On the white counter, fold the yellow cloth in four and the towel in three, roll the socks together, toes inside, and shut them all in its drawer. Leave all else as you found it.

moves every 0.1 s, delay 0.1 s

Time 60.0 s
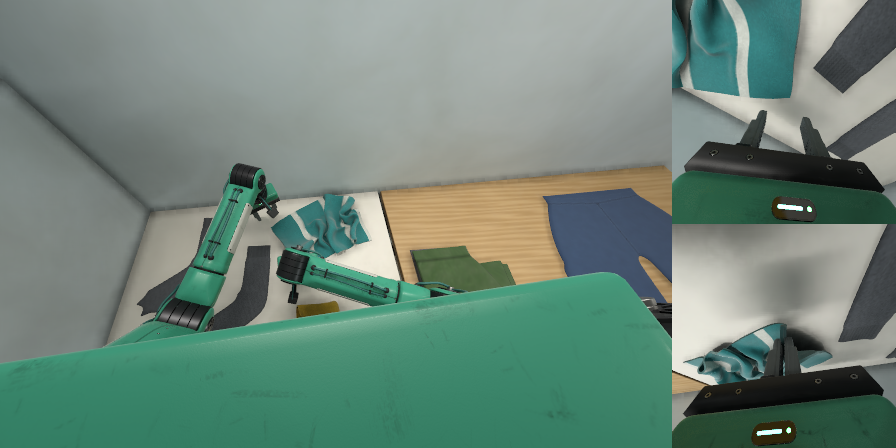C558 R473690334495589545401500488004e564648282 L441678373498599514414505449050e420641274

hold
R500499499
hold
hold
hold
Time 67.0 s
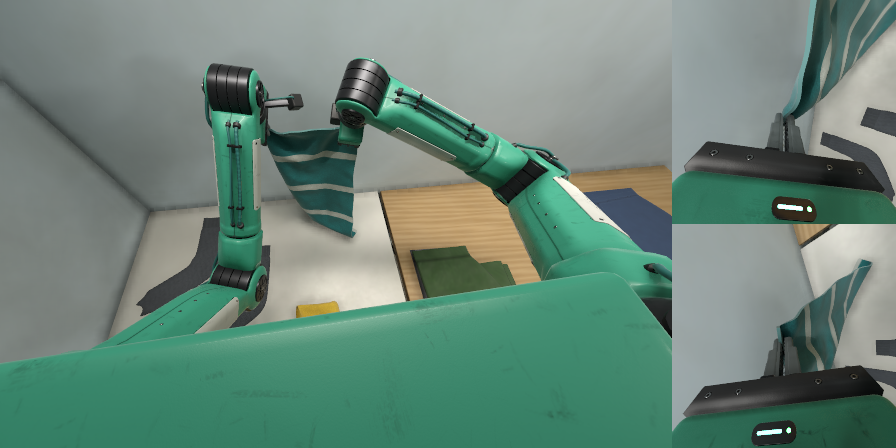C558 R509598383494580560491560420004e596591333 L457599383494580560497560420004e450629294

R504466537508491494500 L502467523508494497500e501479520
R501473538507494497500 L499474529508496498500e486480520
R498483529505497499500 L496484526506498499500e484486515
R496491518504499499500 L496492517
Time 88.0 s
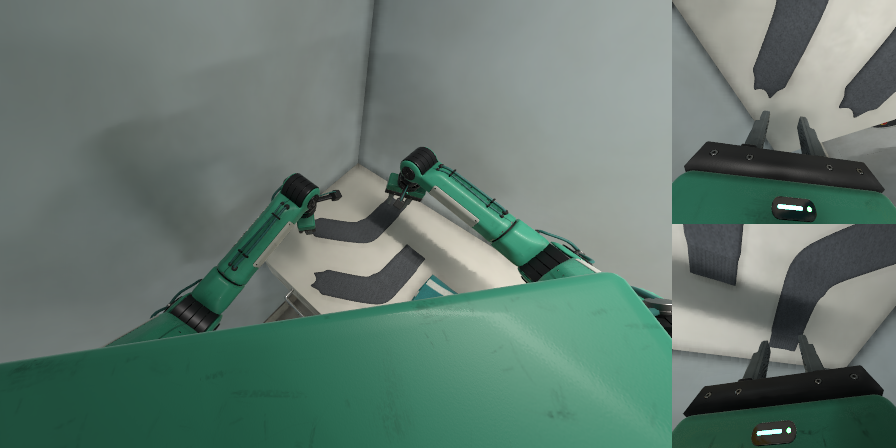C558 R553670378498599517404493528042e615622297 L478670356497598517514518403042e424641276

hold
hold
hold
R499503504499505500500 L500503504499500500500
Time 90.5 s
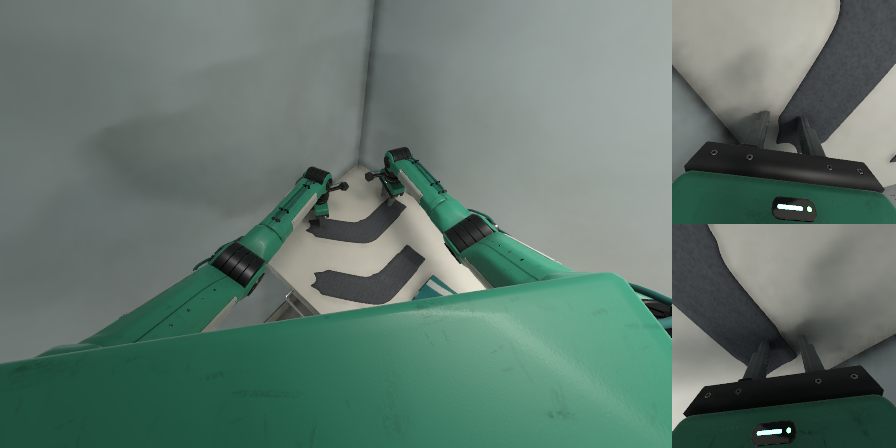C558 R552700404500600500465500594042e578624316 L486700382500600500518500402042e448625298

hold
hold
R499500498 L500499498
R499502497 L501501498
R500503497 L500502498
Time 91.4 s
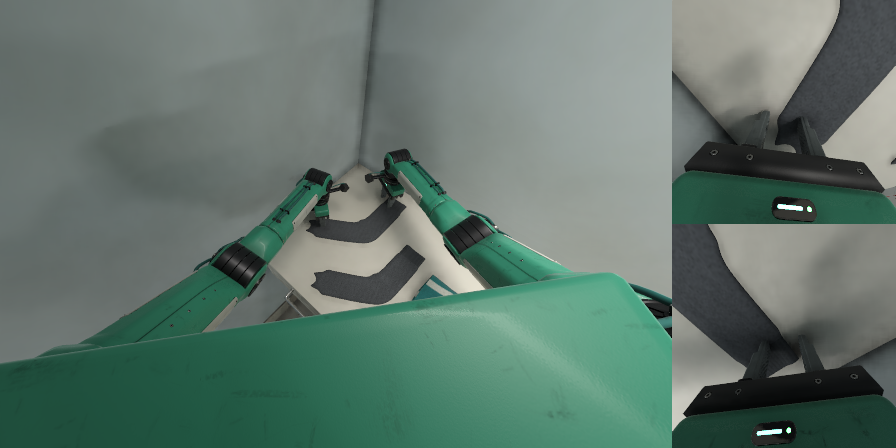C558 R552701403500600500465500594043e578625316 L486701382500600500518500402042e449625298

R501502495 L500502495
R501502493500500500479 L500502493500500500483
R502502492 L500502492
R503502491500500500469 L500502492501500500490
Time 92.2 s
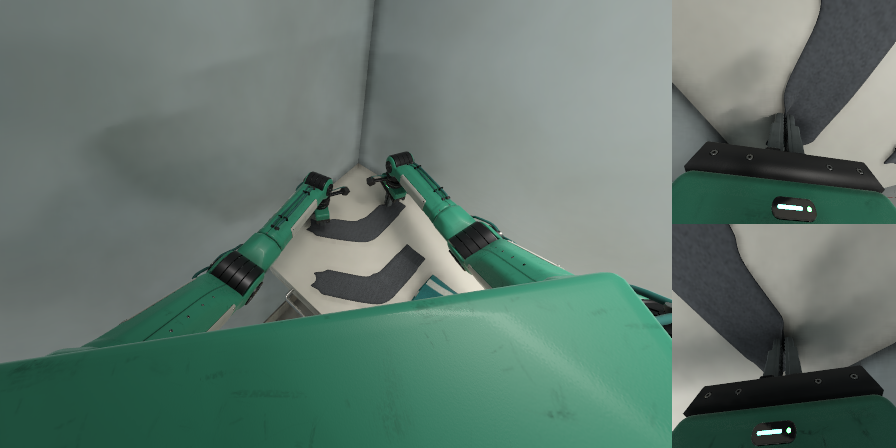C558 R554701400500600500465500593004e581627313 L487701378500600500518500402003e447629295

R501503495 L499503495
R501503495 L499503496
hold
hold
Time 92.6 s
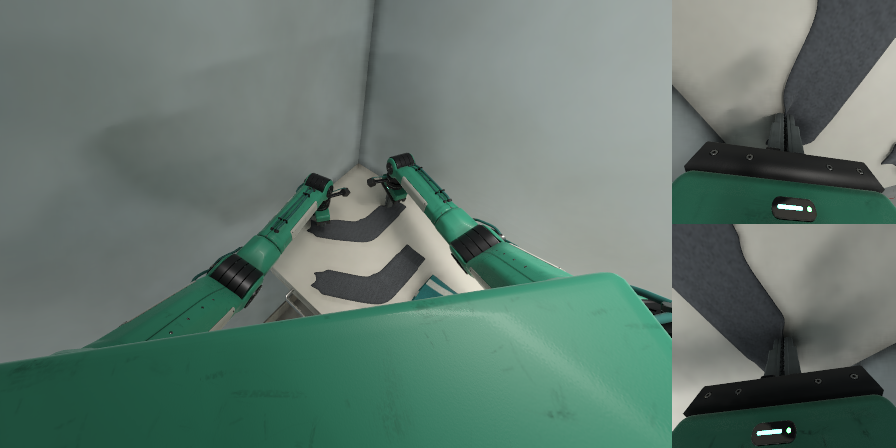C558 R554701399500600501465499594003e582628311 L487701377500600501518501402003e446630294

hold
R501497496 L499497495499500500500
R502490493 L500490493
R503477490 L502477491
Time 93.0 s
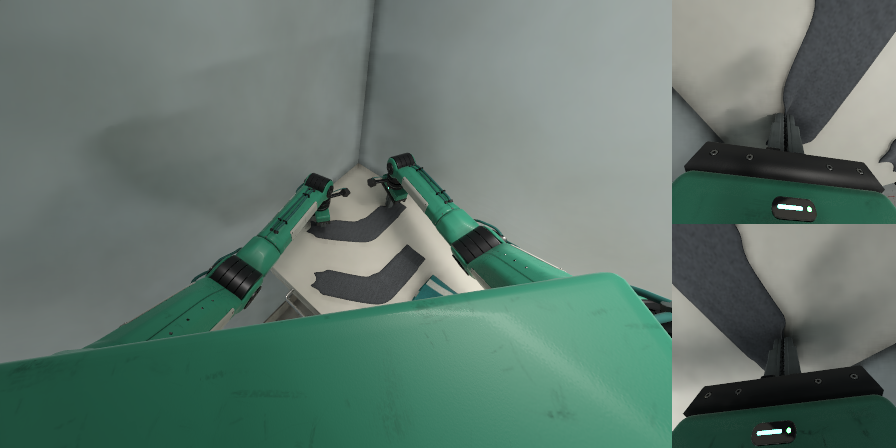C558 R554700398500600500465500594003e583628310 L487700376500600500518500402003e446630293

R504465487499499499500 L504466487
R504458485 L504459485
R504456485 L504456485499501500500
R505455486 L504455486e495499502
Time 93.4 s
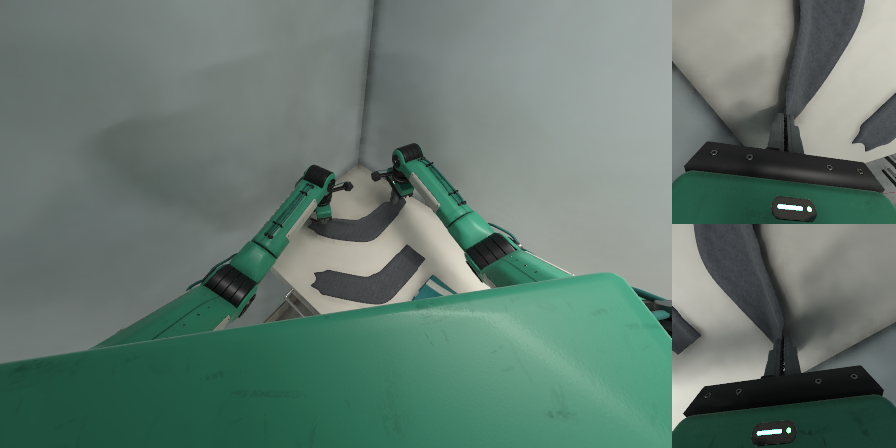C558 R556685393501600500464500593003e590629307 L489685371500600500518500402003e443633289

R504455487 L504456487e496497504
R504457488 L503457488e499497504
R503462489 L503462488e501497504
R502471491 L502472491
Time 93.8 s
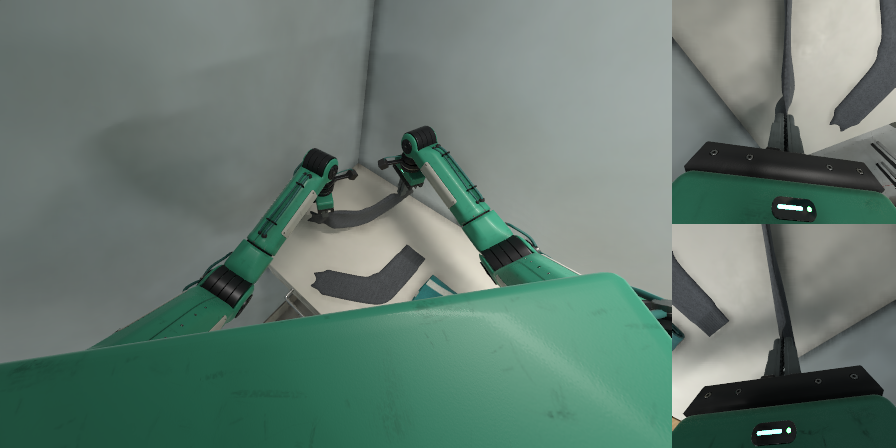C558 R558667387501600500464500593003e597627304 L491667366500600500518500402003e441633289

R501482494 L501483494
R500492497 L500492497
hold
hold
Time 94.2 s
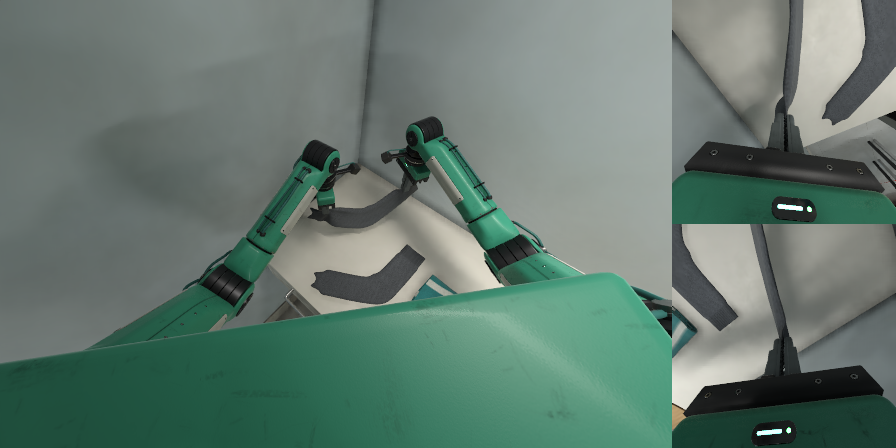C558 R559660386501600499465501594003e599626305 L492661364500600499518499402003e441633290

hold
hold
hold
hold
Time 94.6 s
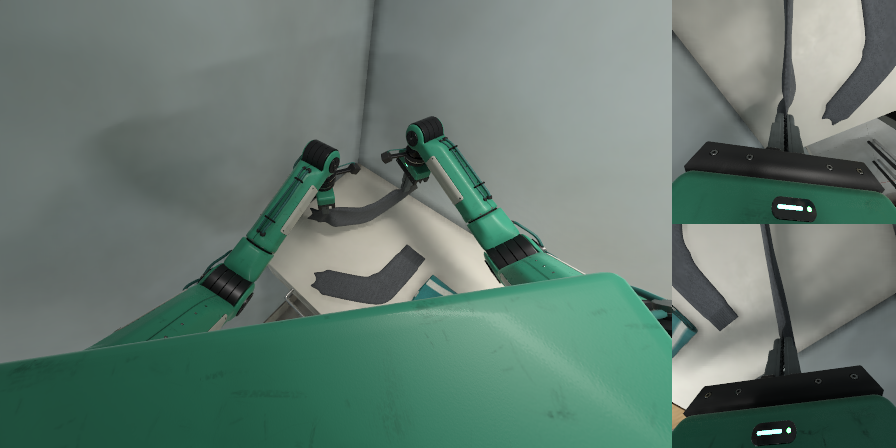C558 R559660386501600499465501593003e599626305 L492661364500600499518499402003e441633290

B498501501
B488506504
R499498498 L499498498 B474513509
B462519512
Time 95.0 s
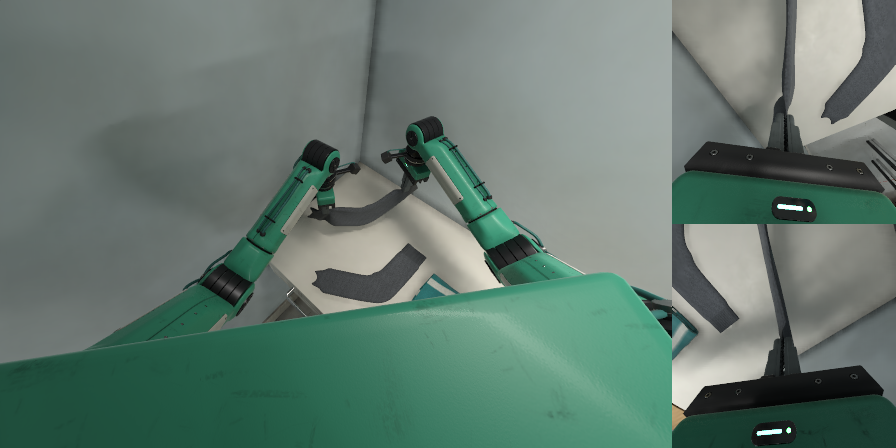C558 R558661384500600499465501593003e599626303 L491661362500600499518499402003e441633289

B456522514
B457521514
B465517511
B479510507
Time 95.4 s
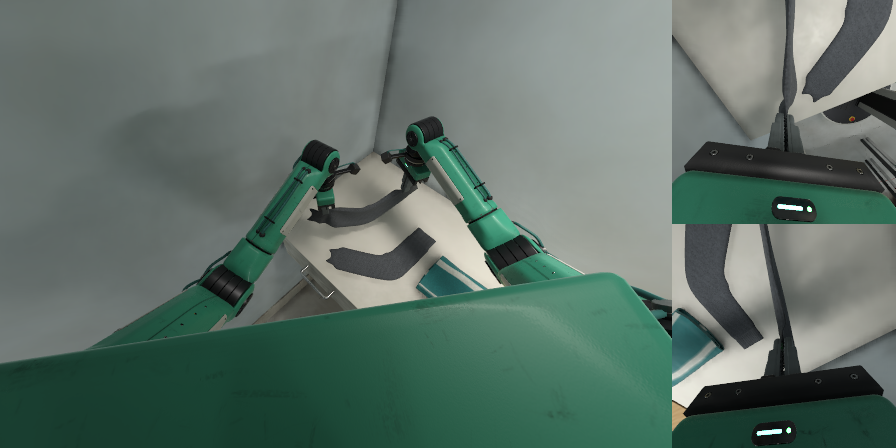C558 R559659386501600500464500593003e602627308 L492660364501600500518500402003e443633294

hold
hold
hold
hold
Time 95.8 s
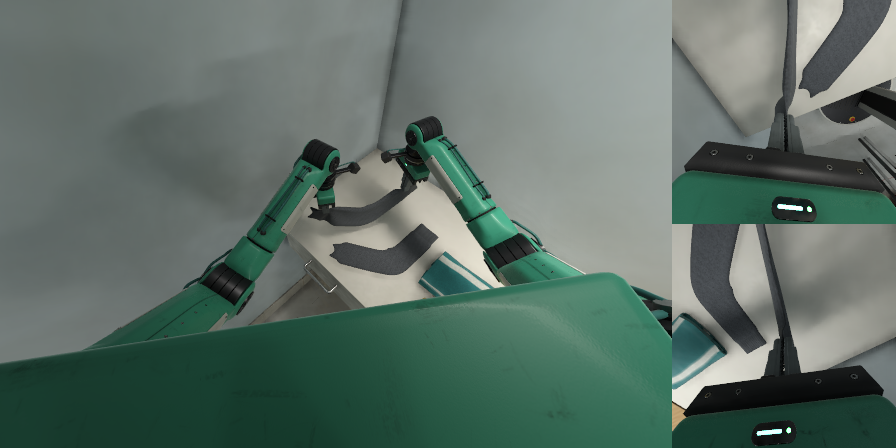C558 R559661386501600499465501593003e599626304 L491661364500600499518499402003e441632289

hold
hold
hold
hold
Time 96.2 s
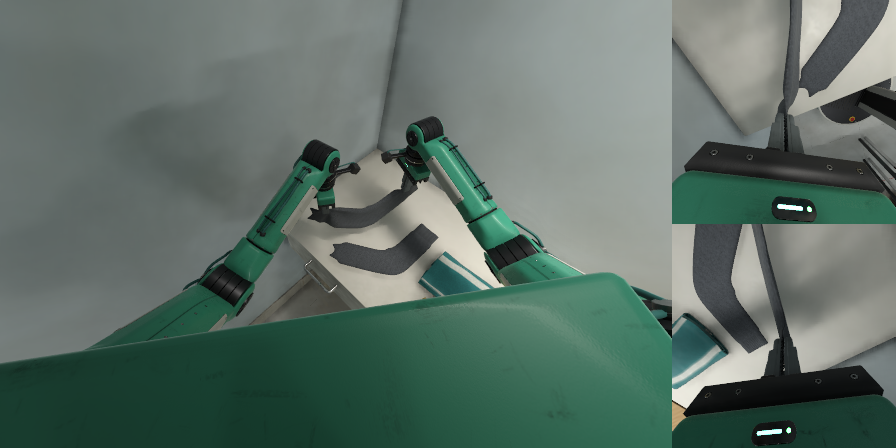C558 R559660386501600499465501594003e600626305 L492660364500600499518499402003e441633290

hold
hold
hold
hold
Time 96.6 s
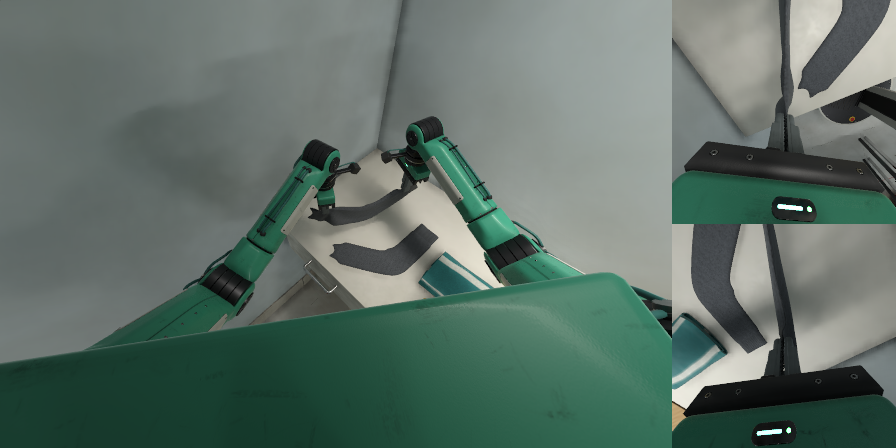C558 R559661386501600499465501593003e599626304 L492660364500600499518499402003e441633290

hold
hold
hold
hold
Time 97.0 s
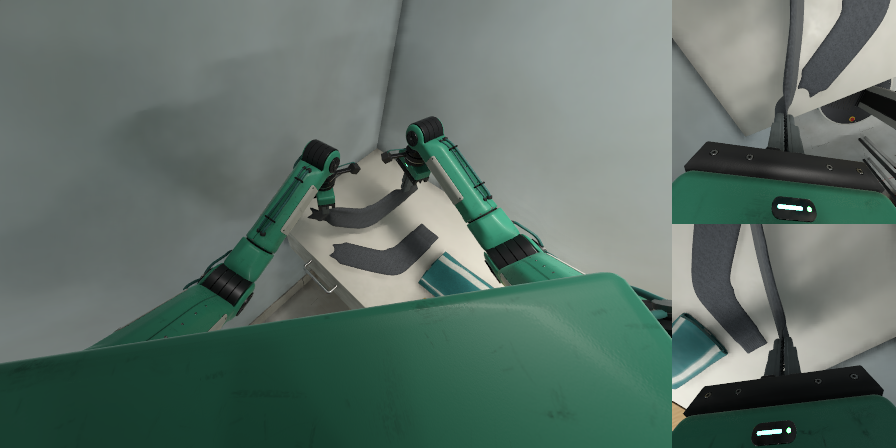C558 R559661386501600499465501593003e599626305 L492660364500600499518499402003e441633290

hold
hold
hold
hold
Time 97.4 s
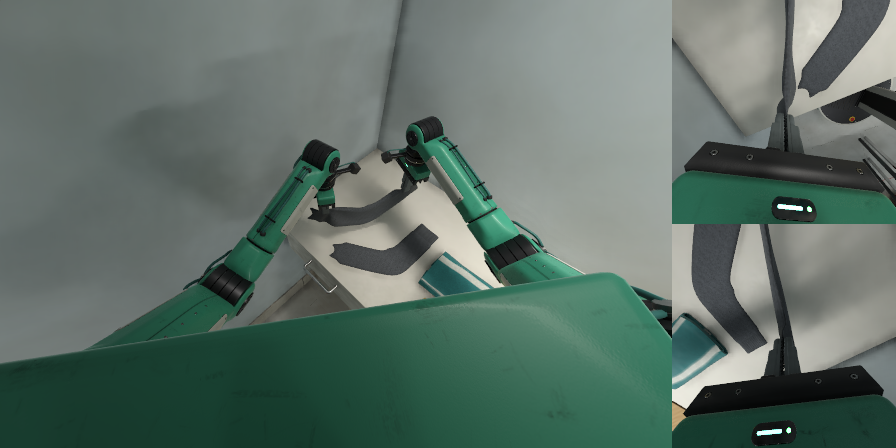C558 R559660386501600499465501593003e599626305 L492660364500600499518499402003e441633290

hold
hold
R503499491 L503499492
R508499480501501500500 L508500482501501500500
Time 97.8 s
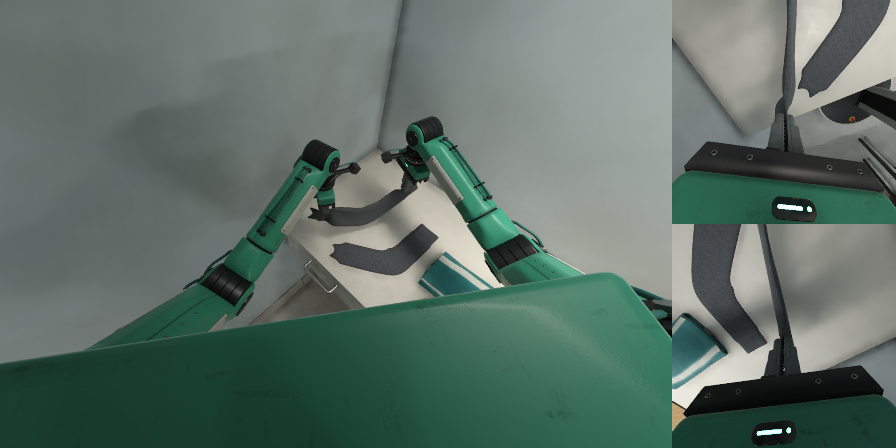C558 R559661385501600499465501593003e599626304 L492660363500600499518499402003e441633290

R516500466501502500500 L515500469501502500500
R522500454501503501500e537502464 L520500458501502500500
R525501448502503501500e546495459 L524500453502502500500
R526501446502503500500e543494455 L524501452502503501500
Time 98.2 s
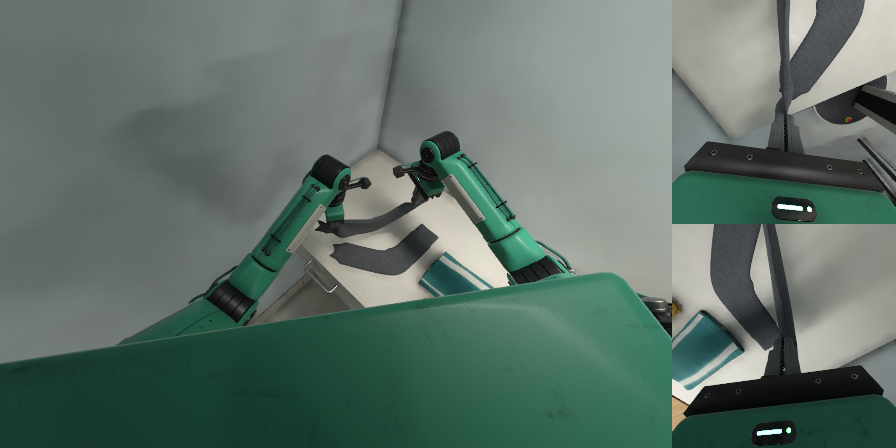C558 R567661370500600501468499595003e610628293 L499661349500600501515501401003e443638283

R525502446501503500500e537494452 L524501453501503501500e507511479
R524501447501503501500 L523501454501502500500e501508485
R524501447501503501500 L523502453501502500500e495504492
R523503450500502500500 L522503456500502500500e495502497
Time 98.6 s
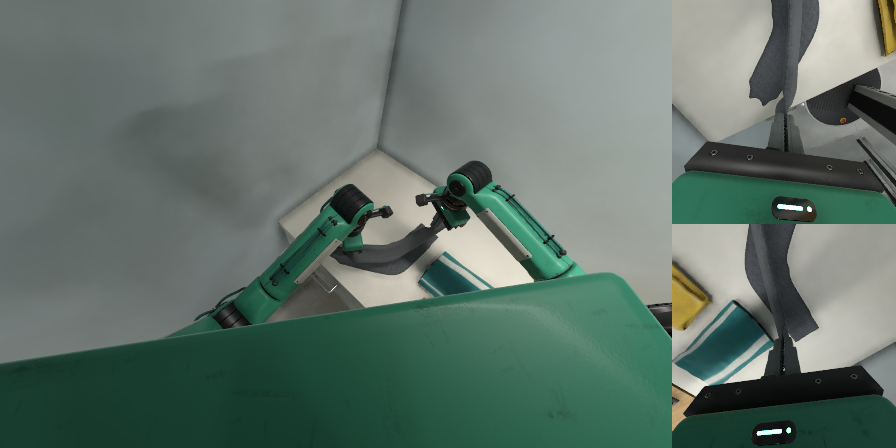C558 R578662347499600504472496596003e628625271 L510662329499600504512504401003e444643273

R517509470496502499500 L515510474495502499500e500500499
R508517493491502498500 L507518496491502498500e504499501
R498523514487501497500 L499523516488501497500e505496507
R493525526487500496500 L493525527487500496500
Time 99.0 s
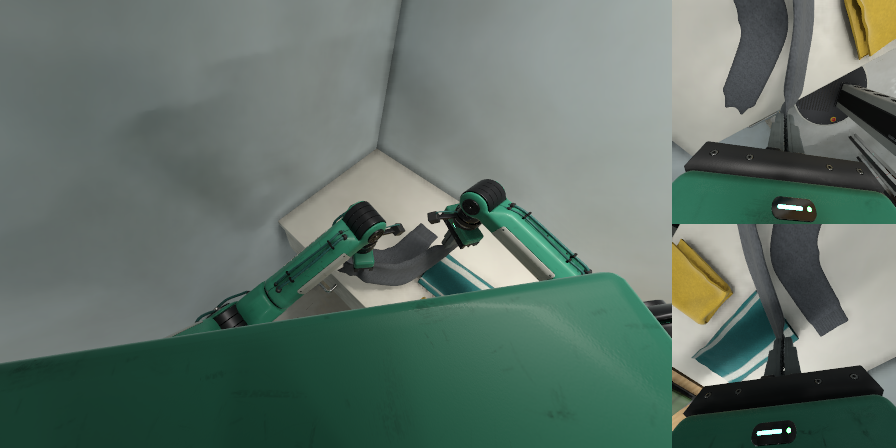C558 R584668338501600496474504597003e634622261 L516668323501600496508496400003e443644273

R491526527488500496500e478507544 L491526527488500496500
R492527522489500497500e481502540 L493527522489500496500
R495527519490500497500 L495528519490500497500
R494527518491500497500 L494528519491500497500
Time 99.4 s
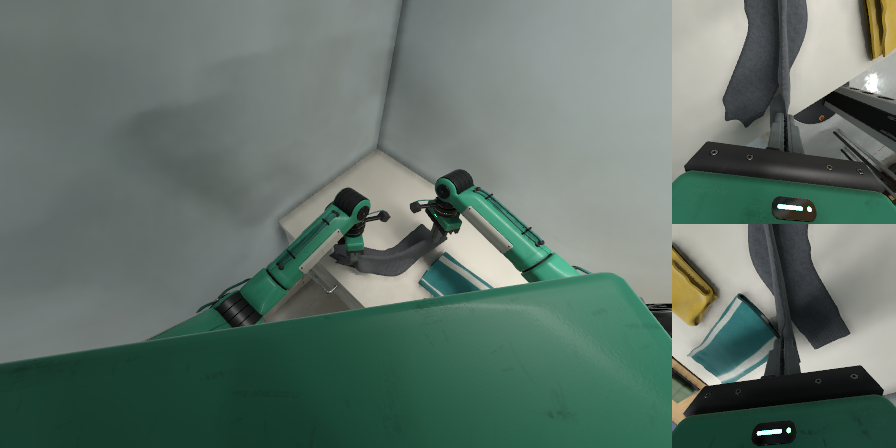C558 R581680348506597477475523594003e625625277 L513680333506597477508476403003e446641277

R493526520491500497500 L493527521491500497500
R493524522492499498500 L493525522492500498500
R493521524493499498500 L493521523493500498500
R493517524494500498500 L493517524495500498500
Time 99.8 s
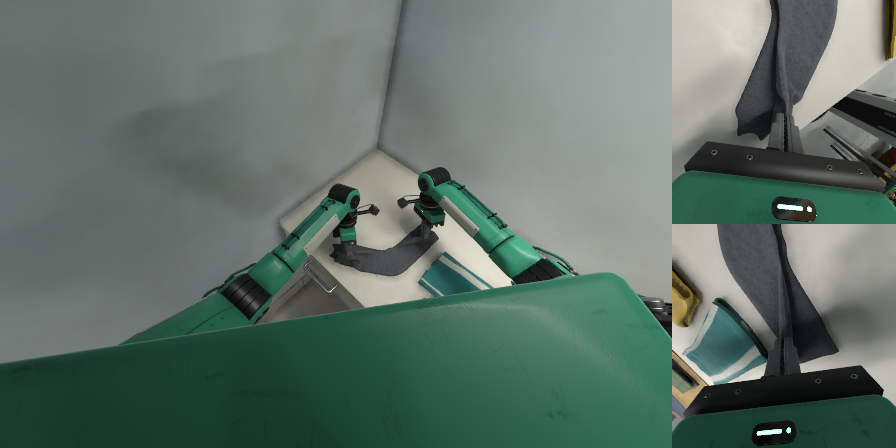C558 R579692358509593464476537590003e612629291 L511692342509593463507463407003e450636285

R493513522 L493514522497500499500
R493510519499500499506 L494511519499500499506
R495506513 L496506514
R497502509501500500516 L496502509501500500516
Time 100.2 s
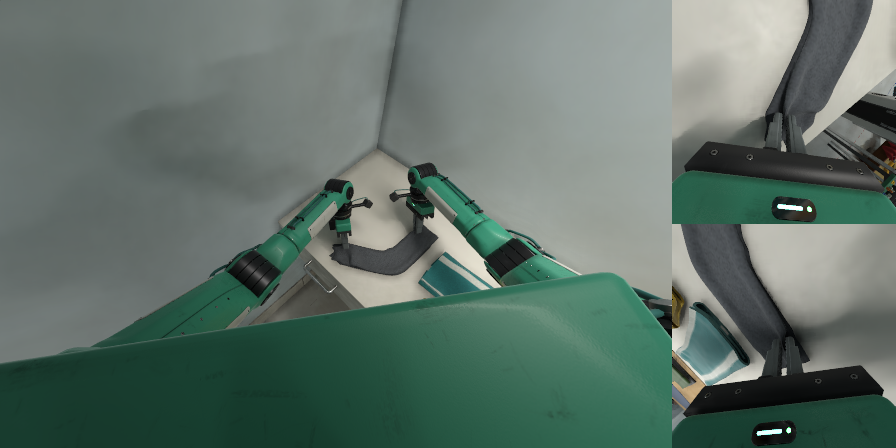C558 R576698367511590459477543587008e600628302 L508698352511590459506458409007e456627294

R498499505501500500500 L497499505
R499497501501500500511 L498497502501500500511
R499495501 L499494501
R499491502502500500500 L498491501502500501500
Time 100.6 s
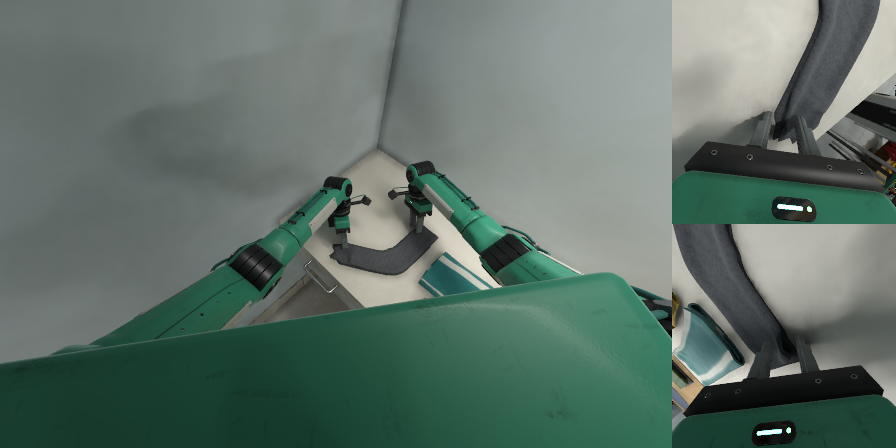C558 R575698369511591460477542588034e597627305 L507698354511591459506459409034e458624297

R496479506507499502500 L496480506507500502500
R492470507512498504505 L492470508512501503500e478511494
R476472498512490505500 L480469502515504503500e465516489
R458480487510482505505 L467475494515508503500e456519483
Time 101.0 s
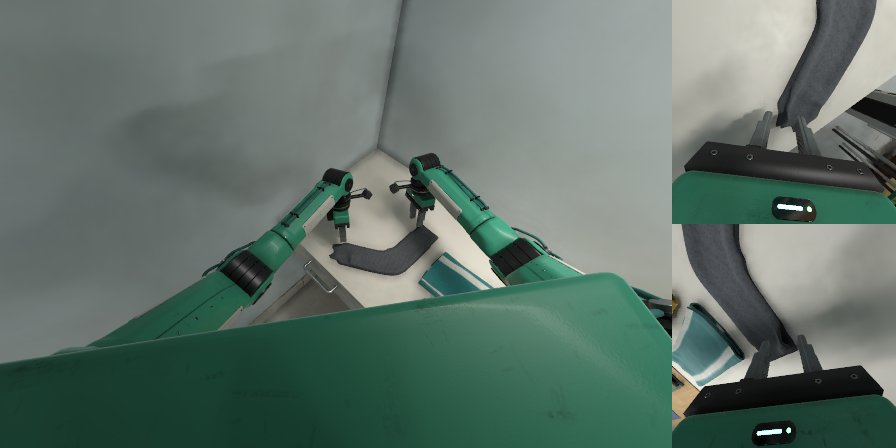C558 R573689372508595471472530591039e602627302 L505688357507596472506471404034e452627295

R447490480507477505500e497506493 L460482487513510502500e453517480
R446497477505475505506e492506497 L458488484511511502500
R446499476504474504500e489507498 L459491484510511502500
R447499475504473504505 L460492484510511502500
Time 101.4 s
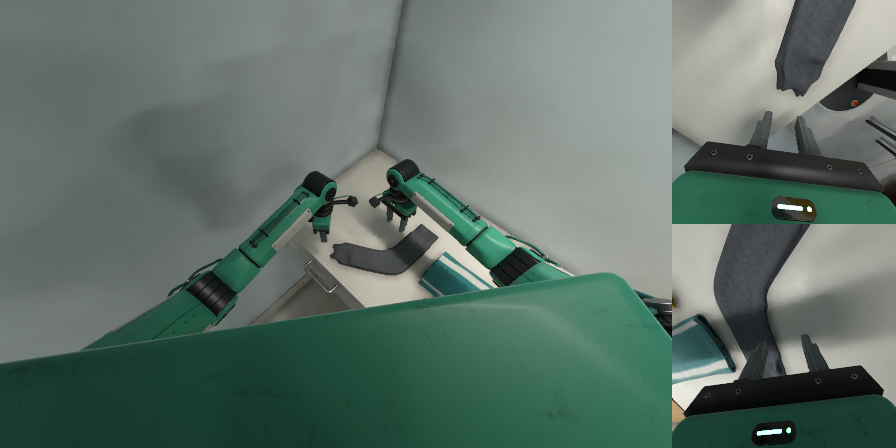C558 R551685364509598485440518578050e603629298 L488681353501600491492491401034e432635286

R447499475503474504500 L459491484510511502500
R446499475503474504505 L459490484510512502500
R445500476504475505500 L458490483510512502500
R447502478504477504500 L457490481510513502500e449493476
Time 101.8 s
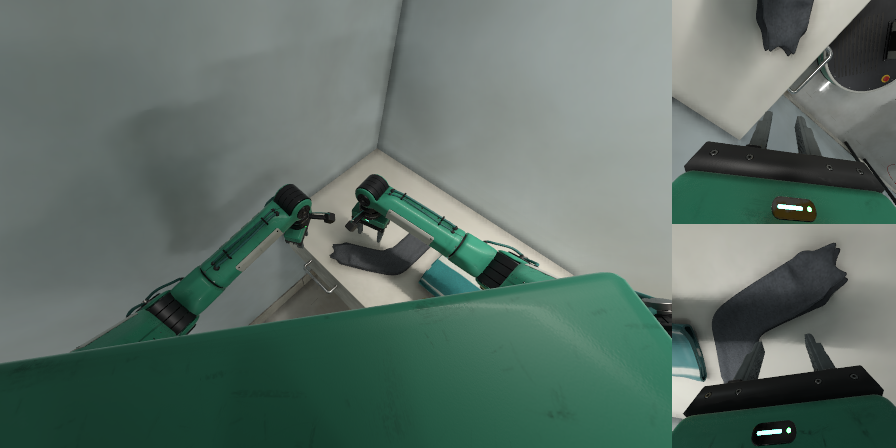C558 R527685354508600494413510548060e596633298 L471677346498600507474506404034e411638276

R453508484503481503500 L458489477509517503500e447488475
R462514491502487502500 L460488474507520504500e449484474
R471520497501494502500 L463489470506523505500e451480474
R477522501500498501503 L466489469505524506500e453476475
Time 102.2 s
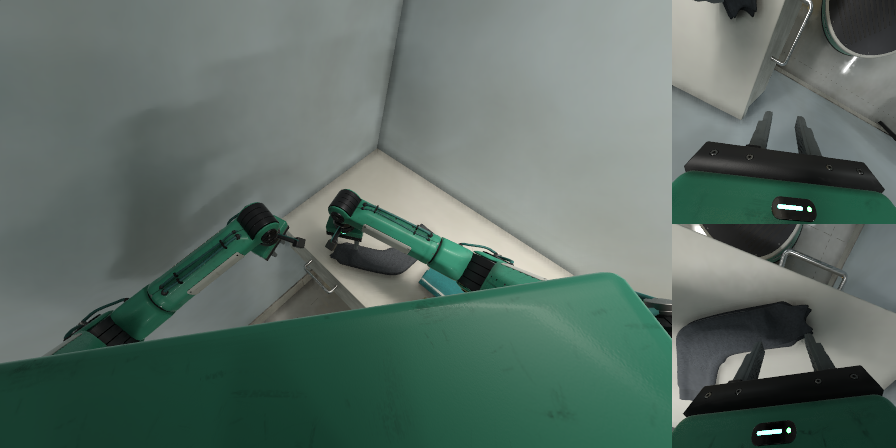C558 R509690348505600499403505525060e586636299 L453672336497598520449516415034e389633265

R484518502 L473491475503519505500
R490512502 L482494483501512503500
R497506501 L492497491501506502500
R500501500
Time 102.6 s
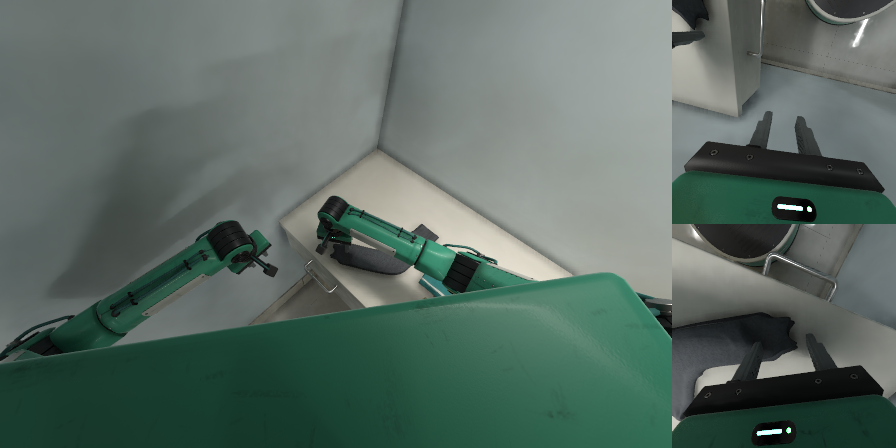C558 R502698349505600499403505525063e579637300 L443669327497597526429516432034e373624255

hold
L501499500
hold
hold
hold
